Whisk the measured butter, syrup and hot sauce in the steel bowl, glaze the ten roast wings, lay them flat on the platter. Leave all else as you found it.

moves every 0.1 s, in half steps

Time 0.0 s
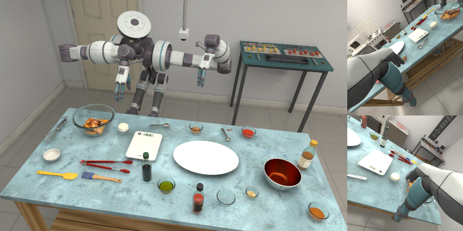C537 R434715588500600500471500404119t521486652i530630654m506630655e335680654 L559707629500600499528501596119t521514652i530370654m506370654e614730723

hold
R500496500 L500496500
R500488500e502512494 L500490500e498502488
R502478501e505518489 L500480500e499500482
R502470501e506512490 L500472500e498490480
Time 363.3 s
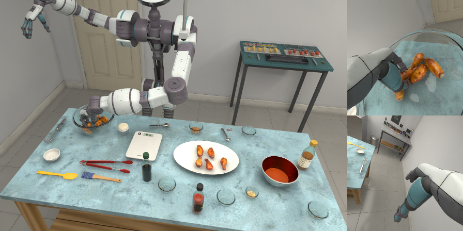C537 R289650664500600500446500416119t521486652i530630654m506630655e351656768 L382754555494600498579503439019t521462652i530417654m505428654e513678540

L502476500t501494499i500502500m501505498
L502456500e505472491
L502436500e505458489
L502416500502500498500t499493499i500503500e504448487
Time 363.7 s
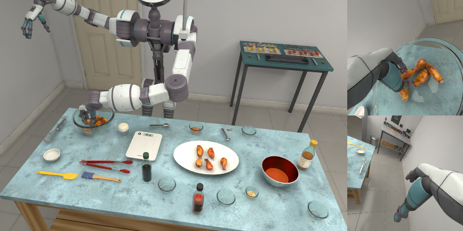C537 R290650664500600500446500416119t521486652i530630654m506630655e351656768 L382745555494600498579503439019t522462653i530417654m506428654e514673538

L500406500e500444488
L496400503501500496500
L490408503501500496500t499492498i500504499m500506498
L480426505501500494500
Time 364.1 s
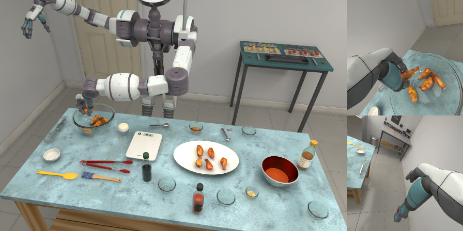C537 R290650664500600500446500416119t521486652i530630654m506630655e351656768 L382725555496600498579502439018t521462653i530418654m506429654e514662536

L478456505
L486480502502500498500
hold
hold
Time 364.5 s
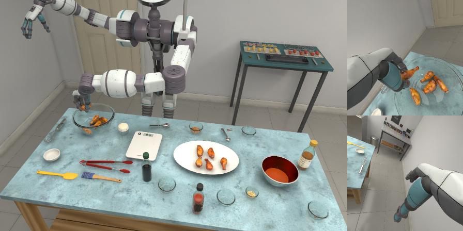C537 R289651664500600500446500416119t521486652i530630654m506630655e351656768 L379721556498600499580501439018t521462653i530419654m506429654e510659536

hold
hold
hold
L531502492500492500500e539488492
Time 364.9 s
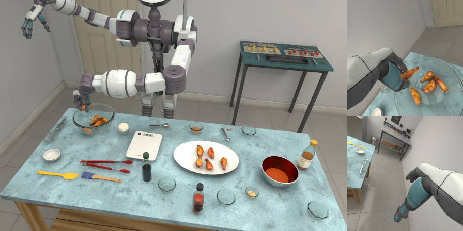C537 R289650664500600500446500416119t521486652i530630654m506630655e351656768 L379721556498600499580501440018t521462653i530418654m506429654e511659536

L566502479500482502500e581484487
L604500463501472504500e625482486
L626500460503468504500e647484494
L635498457503464504500e658480502
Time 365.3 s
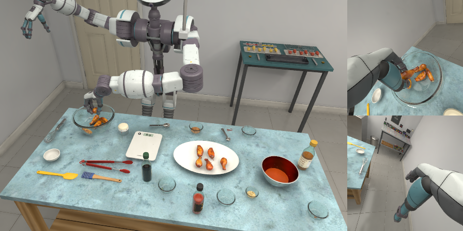C537 R290650664500600500446500416119t521486652i530630654m506630655e351656768 L400721549496600499590503456018t521462653i530419654m506429654e532655534

L634502459503464504500e655482513
L630504460503464504500e652484521
L629502458501464504500e648484532
L631502455500464502500e643486541
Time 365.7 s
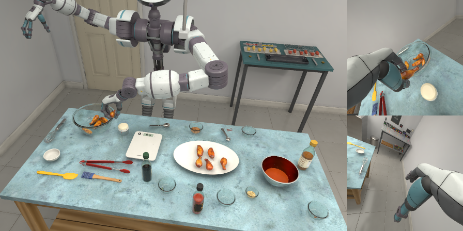C537 R289651664500600500446500416119t521486652i530630654m506630655e351656768 L427722540493600498598507481018t521462653i530419654m506429654e563652538

L631500455500464502500e638490549
L631502457502464502500e633492556
L630504460501464504500e630494565
L629502458499464504500t498492498e625494573
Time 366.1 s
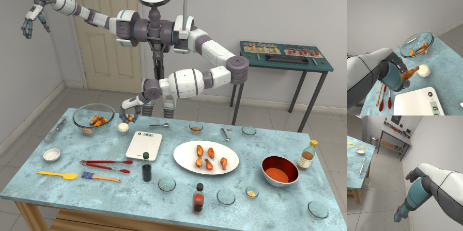C537 R290650664500600500446500416119t521486652i530630654m506630655e351656768 L453722531490599496599510506018t521462653i530419654m506429654e591650550

L629500458498464502500e618496578
L629500458500464502500e609498584
L629504458500464502500e601500587
L629502458498464502500e593498590
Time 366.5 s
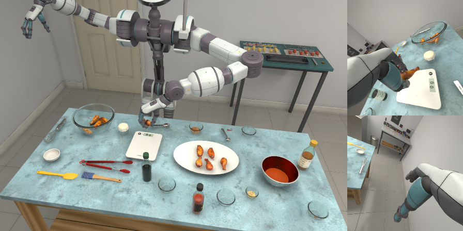C537 R290650664500600500446500416119t521486652i530630654m506630655e351656768 L479722523489599493594513531018t520462653i530419654m506429654e614650566

L629504458498464502500e585498591
L629500458498464502500e578496592
L629500458496464503500e569496591
L629502458496464503500e561496588
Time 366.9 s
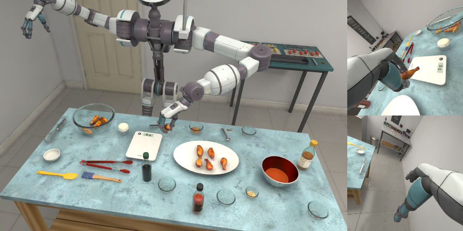C537 R290650664500600500446500416119t521486652i530630654m506630655e351656768 L506722514489599489583516553018t520462653i530419654m506429654e630649585

L630504460498464500500e554496585
L629500458496464501500e546496582
L629502458496462501500e539492575
L629502456496462503500
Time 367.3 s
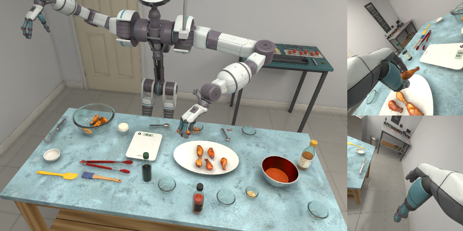C537 R290650664500600500446500416119t521486652i530630654m506630655e351656768 L532723505491598484567518572018t520462653i530419654m506429654e640648602

L629500456496464501500
L629500456496464501500
L629502458496464501500
L627504458496464501500
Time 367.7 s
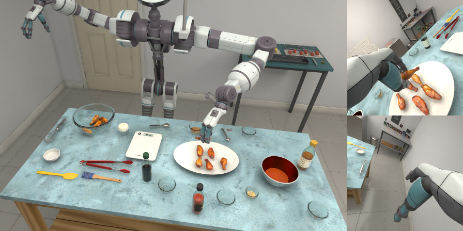C537 R290650664500600500446500416119t521486652i530630654m506630655e351656768 L559723497494598480546521586018t520462653i530419654m506429654e645647614

L627502458496464499500
L627504456496462499500
L629506456494462499500
L627508456494464499500
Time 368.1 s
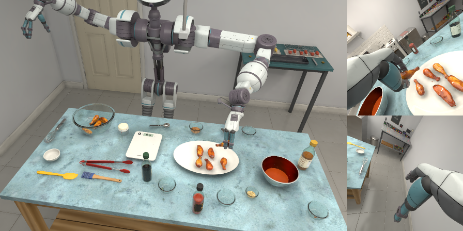C537 R289650664500600500446500416119t521486652i530630654m506630655e351656768 L585724488499597476523523595018t520462653i530419654m506429654e647647621

L627510458496464499500
L627510456496464499500
L627512456496462499500
L627514454494462499500
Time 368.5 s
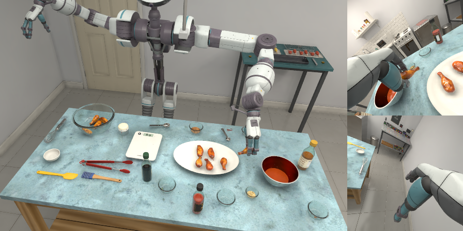C537 R290650664500600500446500416119t521486652i530630654m506630655e351656768 L611726480505597474498526597018t520462653i530419654m506429654e647646622

L625516454495464497500
L625518454495464497500
L625518456495464497500
L619526459494466497500
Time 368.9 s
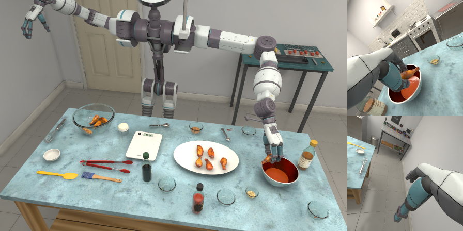C537 R289650664500600500446500416119t521486652i530630654m506630655e351656768 L637729471512596474475528593018t520462653i530419654m506429654e646648618

L606534463490472497500
L571556476483484496500e489510467
L537576489479498497500
L512582496479506497500
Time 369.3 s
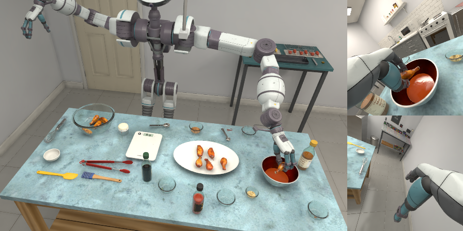C537 R289650664500600500446500416119t521486652i530630654m506630655e351656768 L651741466515592465467538586018t520462653i530419654m506429654e644650612

L503580504484508498500
L496560503
L496548503
L498526498
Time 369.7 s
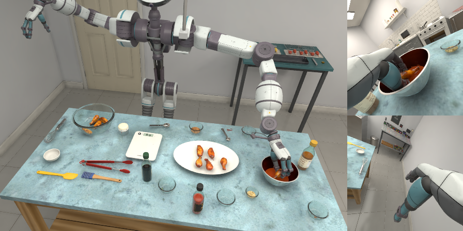C537 R290650664500600500446500416119t521486652i530630654m506630655e351656768 L650752466515590460470543585018t520462653i530419654m506429654e642654608

L500510500t502490498m500505499
hold
hold
Lt501492498
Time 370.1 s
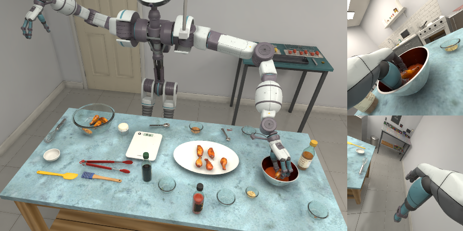C537 R289650664500600500446500416119t521486652i530630654m506630655e351656768 L650752466515590460470543585017t521461653i530418654m505429655e642654608

Lt501493498i500503499
hold
hold
hold
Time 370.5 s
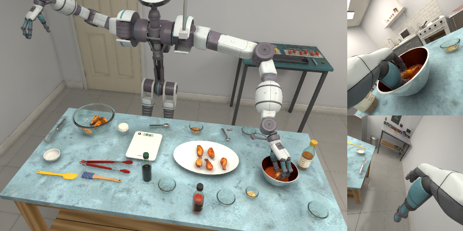C537 R289650664500600500446500416119t521486652i530630654m506630655e351656768 L650752466515590460470543585017t522461653i530418654m505429655e642654607

Lt500497499i500501500m501499499
Lt500506500i500495501m500490500
Lt500513500i500492500m500487499
Lt500514500i500492500m500482500
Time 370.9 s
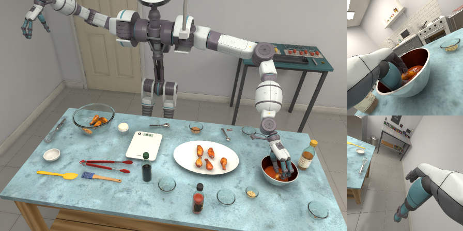C537 R289650664500600500446500416119t521486652i530630654m506630655e351656768 L650752466515590460470543585031t522466653i530412654m505418654e642654607

Lt500514500m500488500
Lt500513500
Lt500512501
Lt500511501
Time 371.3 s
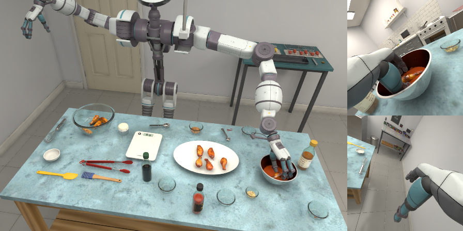C537 R289651664500600500446500416119t521486652i530630654m506630655e351656768 L650752466515590460470543585044t522473652i530409654m505409655e642654608

L498506500506496499500t499511501
L496508499516492500500t499511501
L493508495526486500500
L491508495531482502500t499511502
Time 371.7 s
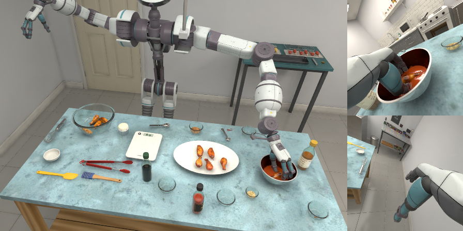C537 R289651664500600500446500416119t521486652i530630654m506630655e351656768 L650752467517594472464533587047t521476652i530409654m506409655e641653605

L489510495535482501500
L491510495535482501500t501502501i500501500m500501500
L491512495535482501500t501494500i500503500m500502500
L493510495533482502500t502489498i500506499m500503499
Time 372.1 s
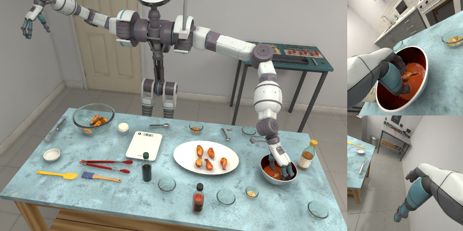C537 R289651664500600500446500416119t521486652i530630654m506630655e351656768 L648754467517598496452512587044t520475653i530411654m506412654e637653597

L493506495528484500500m500503499
L494504497522488501500m500502500
L496502499514494500500t500506501i500495501m500494501
Lm500493501
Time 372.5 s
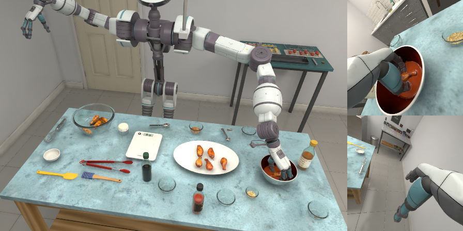C537 R289650664500600500446500416119t521486652i530630654m506630655e351656768 L647754467516598510446500584039t522472652i530413654m506412654e633653589

L502500500i500494501m500492501
Li500496501
Li500499500
hold
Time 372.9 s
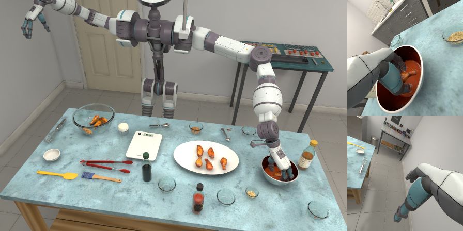C537 R289650664500600500446500416119t521486652i530630654m506630655e351656768 L647754467516598510446500584048t521476653i530408655m506407655e632653589

hold
Li499500500
Lm500500501
L500502500m500499500
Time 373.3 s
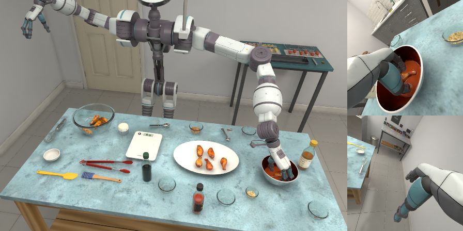C537 R289650664500600500446500416119t521486652i530630654m506630655e351656768 L647754467517598510446500584048t521476653i529408655m506407655e632653589

Lt500496500i500504500m500504500
L500500500i501505500m500506499
Lt500496500i501505500
Lt500496500i500505500m500505500
